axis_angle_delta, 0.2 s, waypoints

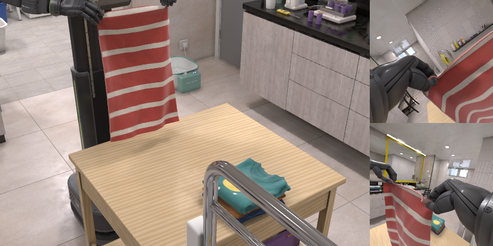R 526 -216 1326, 14 75 -65, 77 33 55, 0, tips 13 36 103, 18 47 106, 4 49 105, -10 43 103, -24 45 92. L 525 26 1328, 49 -23 -84, -84 11 -52, 0, tips 15 -37 102, 18 -48 105, 3 -48 105, -11 -43 102, -23 -46 92. Base. Camera 1897 -773 1776, -73 47 -50, 54 84 -1

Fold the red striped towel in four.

right position: 0.3 -0.1 -0.1; rotation: -0.17 0.97 -0.17 0.2; thumb: 0.3 1.6 -0.7; index: -0.2 -1.2 -0.4; middle: 0.0 -0.4 -0.1; ring: 0.0 0.0 0.0; little: 0.0 0.1 0.0
left position: 0.3 -0.1 -0.1; rotation: 0.15 0.96 0.22 0.2; thumb: 0.0 -1.3 -0.6; index: -0.2 0.9 -0.3; middle: 0.0 0.5 -0.2; ring: 0.0 0.0 0.0
